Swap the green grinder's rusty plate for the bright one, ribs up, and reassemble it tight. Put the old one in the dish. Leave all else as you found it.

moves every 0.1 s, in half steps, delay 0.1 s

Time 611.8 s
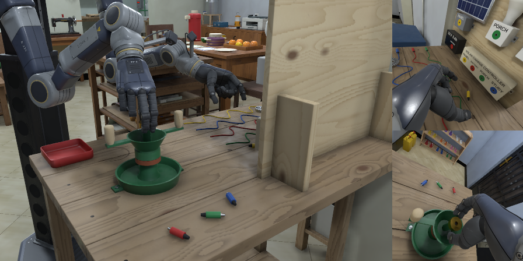C521 R474566424501600500510500401040t515519624i524574626m507574625r490541566l479539559e410556473 L526570489527561425406500466050t515498625i515408625m506457575r491460566l479461560e430564567

R500496503500592503500
R499496501500576500500
R497496500500570500500e565454531
R497496500500572500500e578440558
R499500504500574500500e581422558
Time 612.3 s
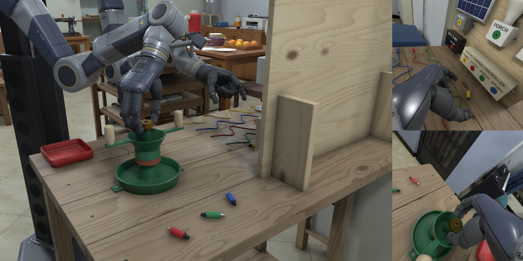C521 R474566424500600500435500424040t515519624i524574626m507574625r490541566l478539559e429543480 L526570489527561425406500466050t515498625i515408625m506457575r491460566l479461560e430564567

R499500504500574500500e574408537
R500500506500550500500e549432516
hold
hold
R496496501500500500500
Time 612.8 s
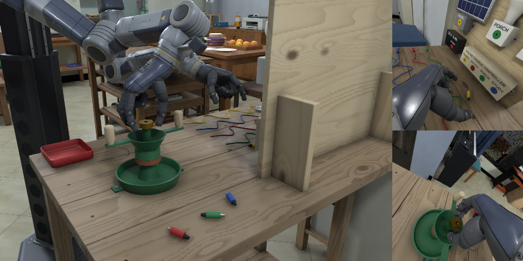C521 R474566425500600500409500459040t515519624i524574626m507574625r490541566l478539559e439530485 L526570489527561425406500466050t515498625i515408625m506457575r491460566l479461560e430564567

R496498501
Rt500502500i500496500m500497500
Rt500511500i500488500m500489500
Rt500512500i500488500m500488500e506492500
Rt499510500i500493499m500494499
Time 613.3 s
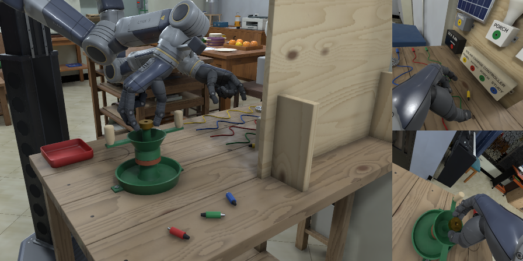C521 R474566425500600500409500459025t515525625i524565626m507565626r490541566l478539559e440530485 L526570489527561425406500466050t515498625i515408625m506457575r491460566l479461560e430564567

Rt500502499e506490506
Rt500507498i499495499m499496498r500500499l501500499
R499500501500498500500t501513496i499493498m499494497r500500497l501500497e506490508
R499500501500462500500t501515496i499492498m500493497e490516535
R499500501500412500500t501516496i499492498m500492498r500500497l501500497
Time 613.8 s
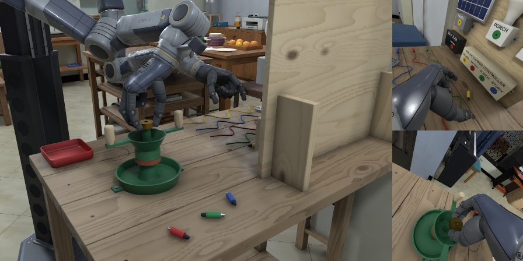C521 R474566424500600500414500449023t515526624i524563626m506565625r490540563l479539557e439530490 L526570489527561425406500466050t515498625i515408625m506457575r491460566l479461560e430564567

R497498503500386500500m500492498r500500497
R499498501500382500500l500500498
R499500501500382500500r500500497l500500498
R499500501500380500500
R499500501500380500500t499515496r500501497l500501498
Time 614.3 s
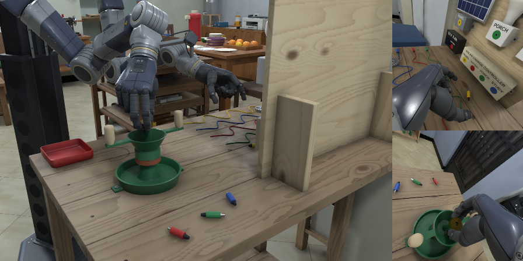C521 R474566424500600501506501400023t517526624i524563626m506564626r490540559l479540554e421550498 L526570489527561425406500466050t515498625i515408625m506457575r491460566l479461560e430564567

R497500503500382500500
R497500503500382500500
R497500503501380499500i498491497r500501498l500501499
R497500503501380499500
R497500500501380499500
